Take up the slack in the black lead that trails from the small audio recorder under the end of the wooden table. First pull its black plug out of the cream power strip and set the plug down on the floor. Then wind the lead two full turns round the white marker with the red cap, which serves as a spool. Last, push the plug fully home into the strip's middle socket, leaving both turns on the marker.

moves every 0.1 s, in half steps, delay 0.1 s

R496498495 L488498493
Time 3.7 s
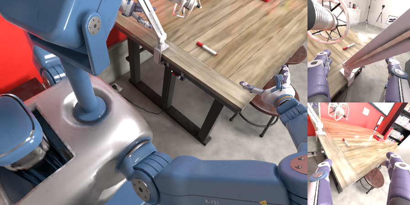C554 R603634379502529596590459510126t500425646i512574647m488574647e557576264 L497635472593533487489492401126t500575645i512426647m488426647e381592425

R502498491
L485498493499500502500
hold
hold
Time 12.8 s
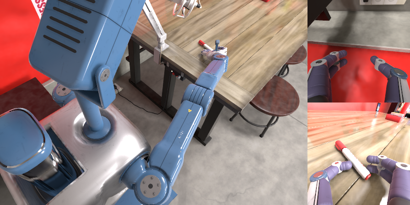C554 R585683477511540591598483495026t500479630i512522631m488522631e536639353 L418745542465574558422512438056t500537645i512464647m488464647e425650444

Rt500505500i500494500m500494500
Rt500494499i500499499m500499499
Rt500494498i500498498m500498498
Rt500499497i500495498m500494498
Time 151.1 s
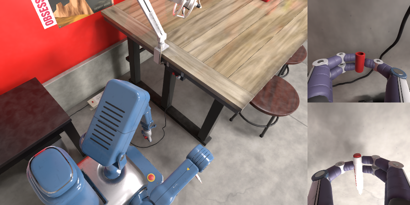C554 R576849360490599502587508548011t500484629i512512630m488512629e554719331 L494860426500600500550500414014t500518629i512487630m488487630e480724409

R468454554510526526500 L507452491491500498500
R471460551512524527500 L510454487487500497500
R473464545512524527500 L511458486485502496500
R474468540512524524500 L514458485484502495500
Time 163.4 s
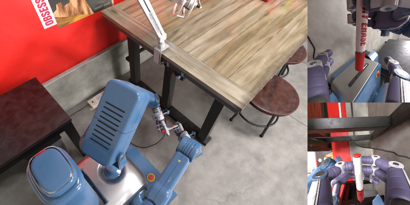C554 R544800422454509588504600492011t500484629i512512629m488512629e543722343 L524801408535566434528425440120t500569646i512433647m488432647e463701408

L468470538501500498500t500493500i500511500m500510500
L463480545506500492500t500495500i500511500m500510500
L460496545511500486500t500495500i500511500m500510500
L465514536515502481500t500494500i500511500m500510500
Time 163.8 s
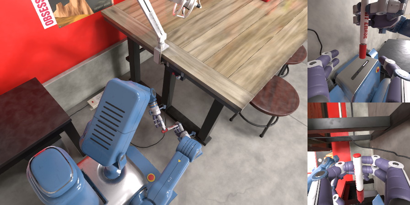C554 R544800422454509588504600492011t500484629i512512630m488512629e543722343 L517796416537567435527426439095t500558646i512446647m488445647e454699413

L474526528517502478500t500493500i500511500m500511500
L476532524517502478500t500492500i500511500m500511500
L476534524517500478500t500492500i500512500m500511500
L476534524517500478500t500492500i500512500m500512500
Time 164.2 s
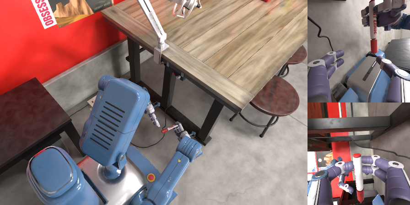C554 R544800422454509588504600492011t500484629i512512630m488512629e543722343 L511801423547567442515430430075t500550646i512459647m488457647e443700421

L476534524516502477500t500492500i500505500m500511500
L479534524517502478500t500492500i500506500m500506500
L483534522517500478500t500489500m500504500
L490536523517500478500t500499499i500502499m500502499
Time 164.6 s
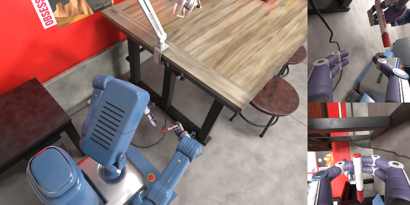C554 R544800422454509588504600492011t500484629i512512630m488512629e543722343 L506810429559564451501438421053t500540646i512469647m488469647e431707429

L495538519517500478500t500489498i500510498m500510498
L498538519517500478500t500495500i500501500m500501500
L499536517516500477500i500499500m500499500
L501536518516502477500t500499501
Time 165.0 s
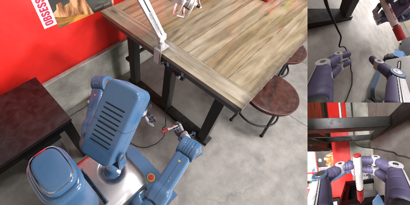C554 R544800422454509588504600491011t500484629i512512630m488512629e543722343 L506817433568560457493448415039t500531645i512475646m488475646e429713433

L501538518518502476500
L501538518518500476500
L501538518516500477500
L508540519516500477500
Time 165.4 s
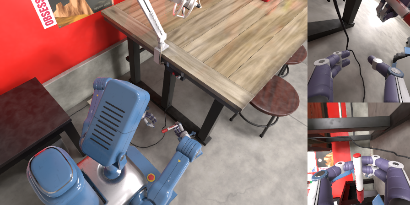C554 R544800422454509588504600491011t500484629i512512630m488512629e543722343 L507827438578551464483462409042t500531646i512471646m488471647e432725438

L518540519516500479500
L526536515511500486500
L531528512507500491500
L529520508505500494500
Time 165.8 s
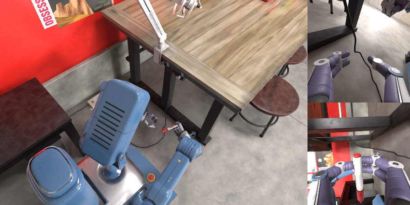C554 R544800422454510588504600491011t500484629i512512630m488512629e543722343 L510834442584544467478472406042t500531646i512471646m488471647e439732439

L522512504504500495500
L509506502
hold
hold
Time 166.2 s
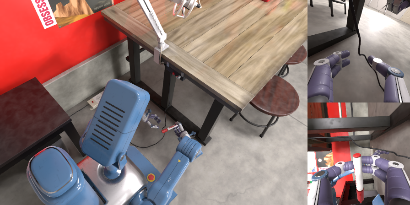C554 R544800422454509588504600491011t500484629i512512630m488512629e543722343 L515838443585542468477475406042t500531646i512471646m488471647e445737438

hold
L515504494t500494500i500504500m500505500
L533512487
L541516483i500504500
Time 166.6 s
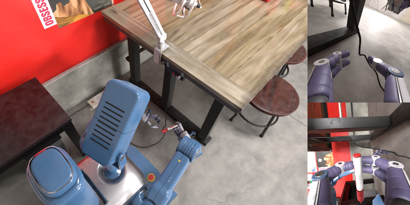C554 R544800422454509588504600492011t500484629i512512630m488512629e543722343 L516838443585542469477475406041t500530646i512471646m488472646e447737438

L538516484t500494499i500504500m500505500
L534512486t500494499i500504500m500505500
L524508488t500495500i500504500m500505500
L515504494t500496500i500504500m500505500
